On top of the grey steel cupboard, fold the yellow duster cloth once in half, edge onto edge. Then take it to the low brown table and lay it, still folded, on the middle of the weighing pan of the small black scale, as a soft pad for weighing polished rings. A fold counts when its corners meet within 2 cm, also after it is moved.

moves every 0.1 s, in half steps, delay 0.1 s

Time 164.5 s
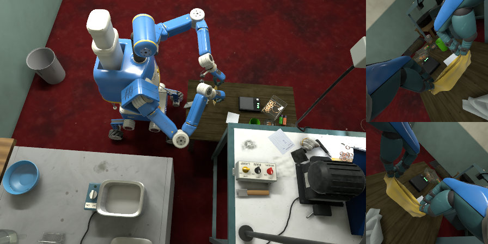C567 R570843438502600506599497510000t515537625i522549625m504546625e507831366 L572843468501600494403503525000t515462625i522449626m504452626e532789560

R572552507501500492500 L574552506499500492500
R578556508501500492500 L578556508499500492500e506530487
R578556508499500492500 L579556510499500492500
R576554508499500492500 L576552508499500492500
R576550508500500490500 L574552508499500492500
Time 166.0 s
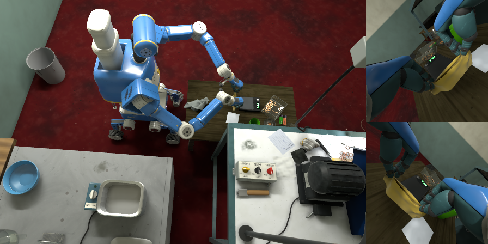C567 R607870441514599505598486510000t515537625i522549625m504546625e513837382 L609870471513599493404514525000t515462625i522449626m504452626e535807550

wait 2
R502498500500500498500 L500498500
R514502500499500496500 L514502500501500496500
R530506499499500494500 L530506497501500494500
R544510497501500492500 L544512497499500492500
R550512496501500492500 L552512498499500492500
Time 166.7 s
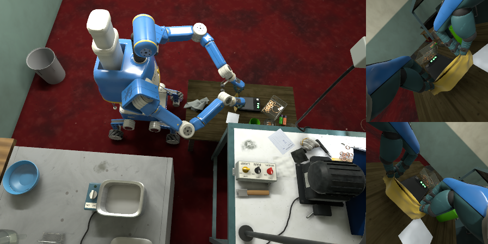C567 R612871441517598504598483510000t515537625i522549625m504546625e514837383 L614872471516598493405517525000t515462625i522449626m504452626e536808548

R552512496499500492500 L552514496499500492500e506514463
R550512496498500490500 L548512496498500490500e510510460
R546514497498500490500 L546512497500500490500
R544514497501500492500 L544512497501500492500
R540514496501500494500 L540514498499500494500
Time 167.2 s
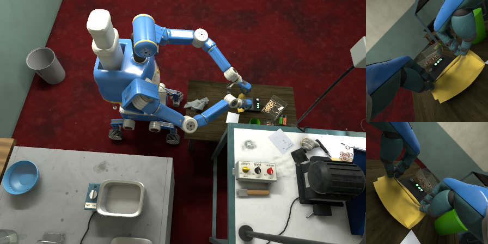C567 R626876440524597504596476510000t515537625i522549625m504546625e518835391 L628876470523597492406524525000t515462625i522449626m504452626e538811539

R532514497499500494500 L532516499499500494500
R526514498 L526514498
R520512499499500496500 L520512499499500496500
R512506498 L512504498
hold
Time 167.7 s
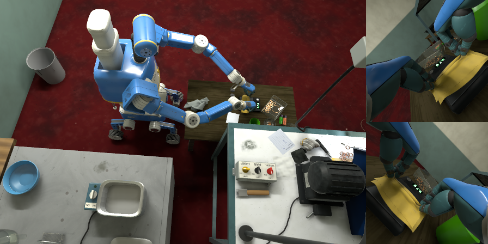C567 R634880439527596504596472510000t515537625i522549625m504546625e522833398 L636880469526596492407528525000t515462625i522449626m504452626e538815529

L498496500
hold
Rt501512496i499493497m500498498 Lm501504498
R500496500t500502499i500503501m500508501 L502496500t500496498i499499500m500494500
R502494502t500484501i500523503m500524503 L504494499t500516500i500479502m500478501
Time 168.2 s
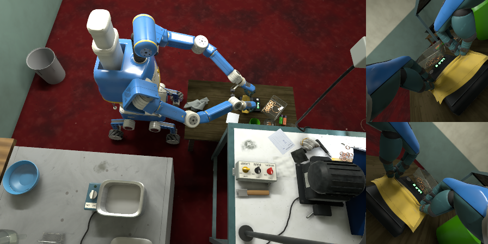C567 R634880439528596504595472510000t515537625i522549625m504547625e522833399 L636880469527596492407528525000t515462625i522449626m504451626e538815529

R504492501t500471500i500532501m500535502 L504492499t500530499i500464500m500468500
R504490501t500471500i499529499m500532499 L502490500t500531500i500473500m500469500
R504480499i499520497 L504480499i499482498m501482499
R504468499t500493499 L504468499m500492499
R502452500i500504499 L502452502
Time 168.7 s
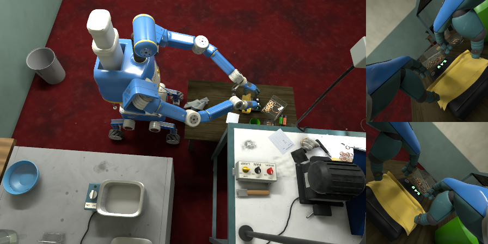C567 R636878439528596504595472510062t515508625i521585626m504586626e523831400 L638878469527596492407528525062t515492625i521415626m504415626e538814527

R496442499500500502500 L496442503500500502500
R476434500501500506500 L474434502501500506500m500499500
R452434504502500510500e493490457 L452434504502500510500e502454552
R438436504500500512500e490492451 L438434504500500512500e496450553
R434436505500500512500e491490457 L432436505500500512500e494454552
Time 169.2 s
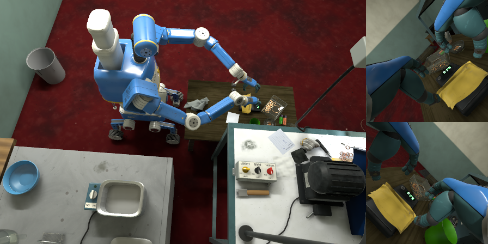C567 R629862439523597504597477510065t515507624i521586626m504587625e523828393 L632862470522597492406523525066t515494625i521413626m504413625e539805536

R438442506502500510500 L436442504502500512500e493460544
R446450505502500510500 L446450505502500510500e493470532
R462464502501500508500 L462464502501500508500e495476519
R474474502501500506500 L474476502
R486490502 L486490500
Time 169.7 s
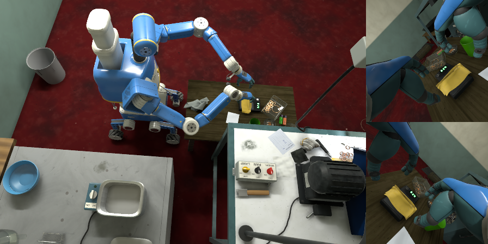C567 R616850440516599505598484510065t515507624i521587626m504587625e521825384 L618850471515599493404516524066t515494625i521413626m504413625e538795547

hold
hold
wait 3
L500496498
hold
hold
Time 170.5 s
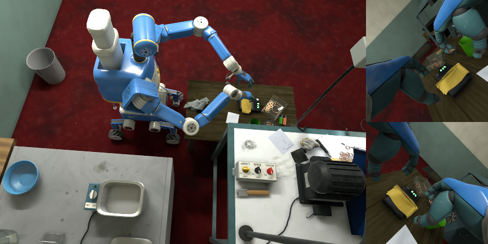C567 R614849441514599505598485510065t515507624i521587626m504587625e521825383 L617849470514599493404515525066t515494625i521413626m504413625e538794548

hold
hold
hold
hold
hold
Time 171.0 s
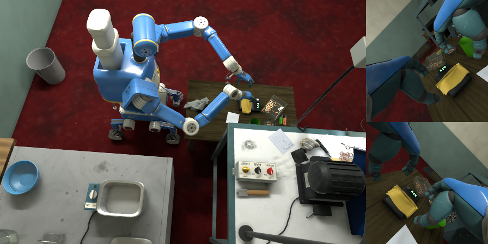C567 R614849441514599505598485510065t515507624i521587626m504587625e521825383 L617849470514599493404515525066t515494625i521413626m504413625e538794548

hold
hold
hold
hold
hold
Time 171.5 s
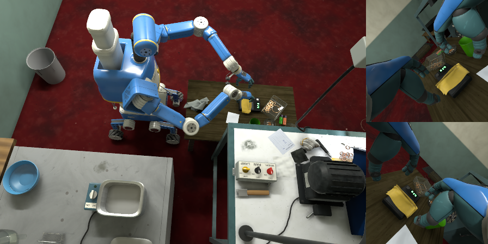C567 R614849441514599505598485510065t515507624i521587626m504587625e521825383 L617849470514599493404515525066t515494625i521413626m504413625e538794548

done
